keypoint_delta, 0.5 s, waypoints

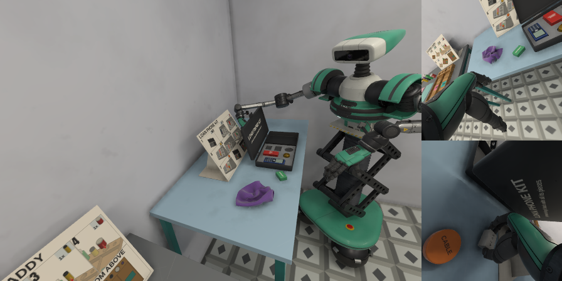R 161 643 1299, -26 94 -20, 61 0 -79, 41, tips 15 19 124, 23 75 125, 6 75 125, -10 40 65, -22 39 59. L 454 535 629, 0 100 -1, 99 0 -12, 96, tips 15 12 123, 21 -106 124, 4 -106 125, -13 -107 122, -28 -104 102. Base. Camera 669, -6 44 90, 99 15 0

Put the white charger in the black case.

R501484500510499487489499513t503540486i499478494m499479493r500500494l501500495 L500500500 B500500500
